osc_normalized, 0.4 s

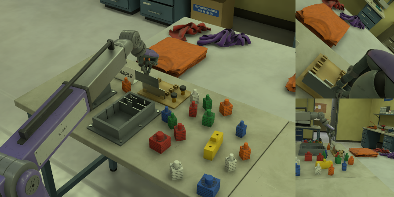R 741 446 168, 0 0 -100, 92 38 0, 0, tips 15 41 122, 23 55 121, 6 55 123, -8 29 64, -17 31 57. Base. Camera -2 -914 1115, 39 72 -58, 87 -50 -3

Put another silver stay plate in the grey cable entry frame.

[-0.523, -0.237, 0.002, 0.001, 0.015, 0.021, 1.00, 0.000, 0.000, 0.000, 0.000, 0.000, 0.000, 0.000, 0.000, 0.000, 0.000, 0.000, 0.000, 0.000, 0.000, 0.000, 0.000, 0.000, 0.000]
